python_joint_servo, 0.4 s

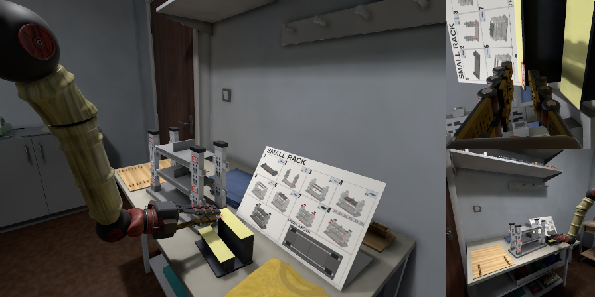R joints -35 46 65 57 -136 69 -98, 697 255 110, 97 -10 -21, -21 2 -98, 21. Torso joints 421. Base. Camera 370 -264 514, 56 78 -29, 82 -58 1
arm.servo_j([-0.618, 0.810, 1.133, 0.988, -2.381, 1.212, -1.712])
arm.gripper.move(0.021)
torso.move(0.421)
base.move(0.000, 0.000, 0.000)

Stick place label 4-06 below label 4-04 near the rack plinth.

arm.servo_j([-0.617, 0.811, 1.132, 0.987, -2.381, 1.209, -1.715])
arm.gripper.move(0.000)
